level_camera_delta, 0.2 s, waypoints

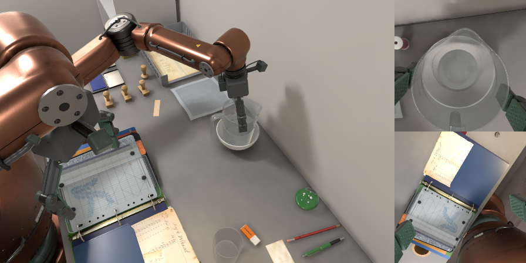R -194 466 276, 0 100 0, -33 0 -94, 138. L 131 724 664, 18 98 1, 5 0 -100, 116. Camera 870, -1 77 63, 100 1 0

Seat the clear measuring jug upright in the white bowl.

R500500500 L499502500500500501522
